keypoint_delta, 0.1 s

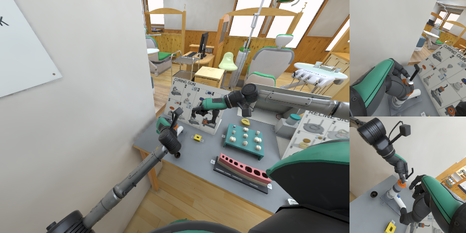R 126 373 408, -29 95 7, -93 -30 22, 37, tips 15 11 114, 15 83 114, 7 44 74, -10 40 66, -21 39 60. L -11 412 435, 44 57 69, 84 1 -55, 9, tips 14 -30 125, 15 -64 125, 7 -45 65, -10 -42 58, -22 -41 53. Base. Head -20 40. Camera 611, 0 65 76, 100 0 0

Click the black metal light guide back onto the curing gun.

R500500500t500500500i501500500m500500500r500500500l500500500 L499504500492501505508501495t501494499i501507498m500500500r500500500l500500500 B500500500
